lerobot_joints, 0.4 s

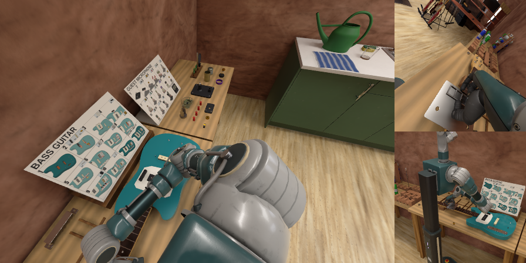R joints 34 17 -82 108 55 -63 -30, 240 166 107, -1 1 -100, -37 93 1, 16, tips 18 25 107, 17 67 109, 6 45 63, -10 42 56, -22 42 50. Torso joints 856. Base. Head -57 53. Camera 93 -64 769, 33 -51 -80, -84 -54 0
{"j1.pos": 34.3, "j2.pos": 16.7, "j3.pos": -81.7, "j4.pos": 108.3, "j5.pos": 54.9, "j6.pos": -62.9, "j7.pos": -30.4, "grip.pos": 16, "thumb_x.pos": 17.9, "thumb_y.pos": 25.4, "thumb_z.pos": 107.0, "index_x.pos": 17.0, "index_y.pos": 67.1, "index_z.pos": 108.8, "middle_x.pos": 6.1, "middle_y.pos": 45.0, "middle_z.pos": 63.1, "ring_x.pos": -10.0, "ring_y.pos": 42.4, "ring_z.pos": 55.8, "little_x.pos": -21.9, "little_y.pos": 42.0, "little_z.pos": 50.5, "t1.pos": 855.8, "forward.pos": 0.0, "left.pos": 0.0, "turn_left.pos": 0.0, "pan.pos": -57.2, "tilt.pos": 52.8}

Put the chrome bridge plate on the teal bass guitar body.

{"j1.pos": 37.8, "j2.pos": 31.4, "j3.pos": -76.1, "j4.pos": 109.4, "j5.pos": 69.1, "j6.pos": -60.4, "j7.pos": -44.2, "grip.pos": 1, "thumb_x.pos": 17.5, "thumb_y.pos": 40.3, "thumb_z.pos": 100.0, "index_x.pos": 20.0, "index_y.pos": 50.4, "index_z.pos": 100.2, "middle_x.pos": 6.1, "middle_y.pos": 45.1, "middle_z.pos": 63.1, "ring_x.pos": -10.5, "ring_y.pos": 41.9, "ring_z.pos": 56.5, "little_x.pos": -21.6, "little_y.pos": 42.0, "little_z.pos": 50.3, "t1.pos": 855.9, "forward.pos": 0.0, "left.pos": 0.0, "turn_left.pos": 0.0, "pan.pos": -57.1, "tilt.pos": 52.7}
